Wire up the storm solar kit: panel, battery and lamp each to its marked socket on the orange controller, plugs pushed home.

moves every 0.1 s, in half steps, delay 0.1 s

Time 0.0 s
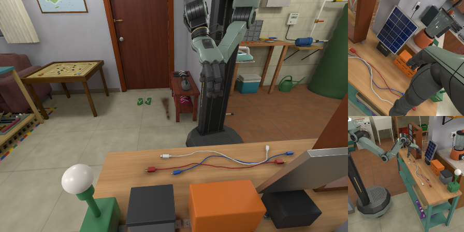C533 R534558392500600500526500403115t519487648i527625649m505626650r484626645e556563468

hold
B500500498
B500500492
B500500483
B500500475
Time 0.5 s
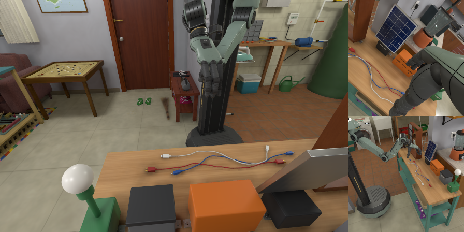C533 R530559394500600500524500403115t519487648i527625649m505626650r484626645e554563469

R497500502 B500500467
B500500460
B500500454
B500500450
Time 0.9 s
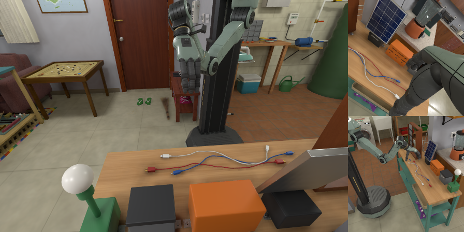C533 R513559402500600500514500401115t519487648i527625649m505626650r484626645e546563473

R498498501 B500500445
B500500441
B500500438
B500500436
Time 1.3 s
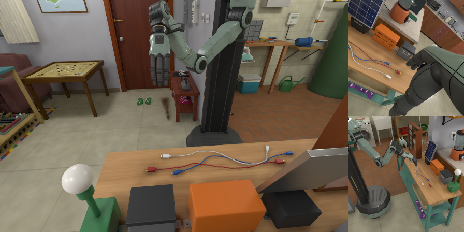C533 R487558420500600500496500400115t519487648i527625649m505626650r484626645e533563484

B500500435
B500500435
B500500437
B500500440
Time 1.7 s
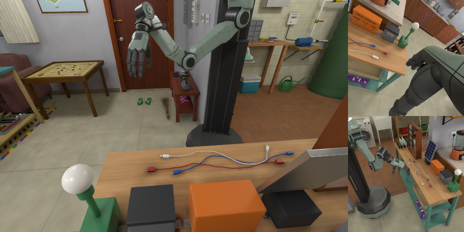C533 R462558447500600500476500403115t519487648i527625649m505626650r484626645e519563500

B500500443
B500500447
B500500452
R502500499 B500500458
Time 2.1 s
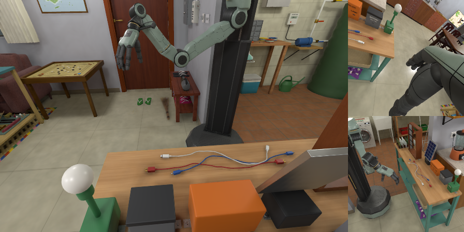C533 R443558475500600500458500409115t519487648i527625649m505626650r484626645e509563519

B500500465
B500500472
B500500480
R501500497 B500500488
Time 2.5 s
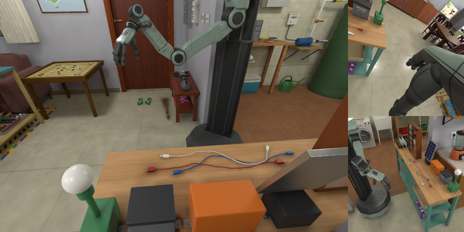C533 R437558490500600500450500413115t519487648i527625649m505626650r484626645e506563527

R503500496
B506500497
B515500492
B525500486
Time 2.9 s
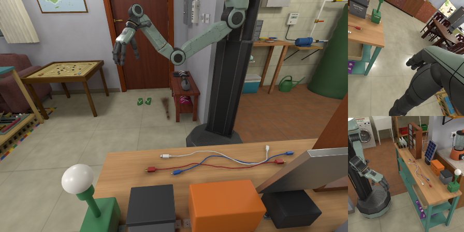C533 R435558491500600500448500414115t519487648i527625649m505626650r484626645e504563526

B534499481
B542499476
R498500501 B548499474
R498500501 B553499471
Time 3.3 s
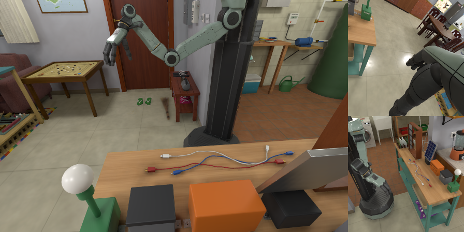C533 R421558487500600500443500418115t519487648i527625649m505626650r484626645e493563518

B556498468
B557498467
B558498469
B556498470
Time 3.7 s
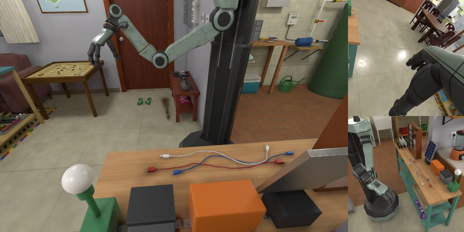C533 R400559485500600500434500424115t519487648i527625649m505626650r484626645e475563508

B552498471
B547499474
B541499478
B533499482
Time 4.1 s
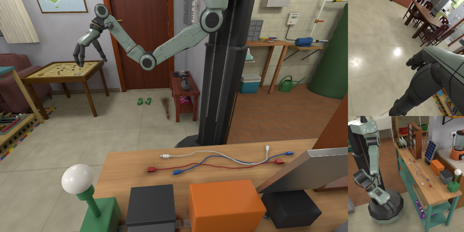C533 R383559484500600500428500430115t519487648i527625649m505626650r484626645e460563501

R502498499 B524499487
B514500493
B505500497
hold
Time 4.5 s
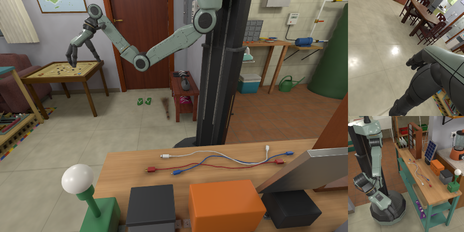C533 R377559483500600500427500432115t519487648i527625649m505626650r484626645e454563499

R504498503
hold
hold
hold
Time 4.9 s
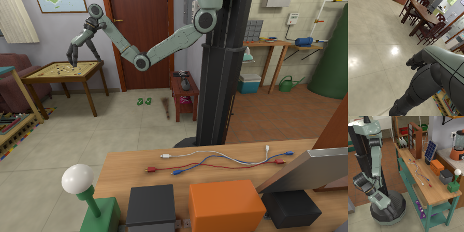C533 R377559484500600500426500432115t519487648i527625649m505626650r484626645e455563499

hold
hold
Rm500498500
Ri497500500m500477498r500488501
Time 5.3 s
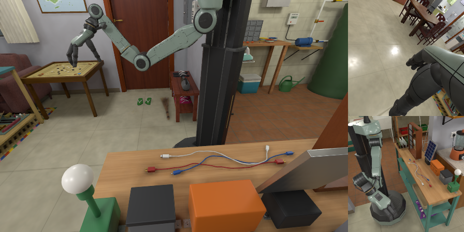C533 R377559484500600500426500432115t519487648i527625649m505625650r484626645e455563499

Ri495500500m501448482r500451492
Ri493500499m502437455r501430465
Rm502455450r503442438
Rm502482466r502474446
